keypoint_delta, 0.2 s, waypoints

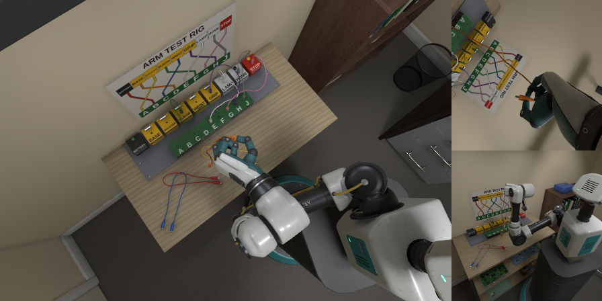R 25 573 151, 6 30 95, -99 16 1, 1, tips 17 35 107, 19 58 108, 7 45 63, -10 43 56, -22 42 50. Base. Camera 1096, 1 98 19, 100 -1 0

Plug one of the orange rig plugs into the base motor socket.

R493500496496500500505499500t501506498i501495498m500500500r500500500l500500500 B500500500
